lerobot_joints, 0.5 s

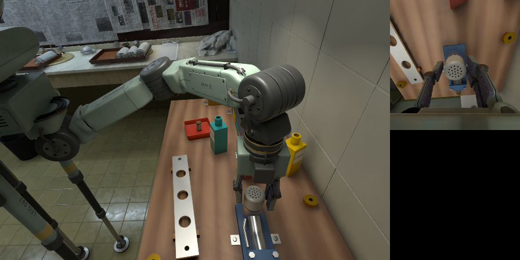R joints -6 112 84 73 -110 -101 38, 714 -316 93, 0 0 -100, 96 -29 0, 51. Torso joints 578. Camera 570 -562 482, 10 79 -60, 98 -18 -8
{"j1.pos": -6.2, "j2.pos": 112.2, "j3.pos": 84.5, "j4.pos": 72.6, "j5.pos": -109.8, "j6.pos": -101.3, "j7.pos": 37.6, "grip.pos": 42, "t1.pos": 577.9}

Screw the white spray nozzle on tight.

{"j1.pos": -6.4, "j2.pos": 114.5, "j3.pos": 87.7, "j4.pos": 72.6, "j5.pos": -113.0, "j6.pos": -99.1, "j7.pos": -20.6, "grip.pos": 42, "t1.pos": 578.8}
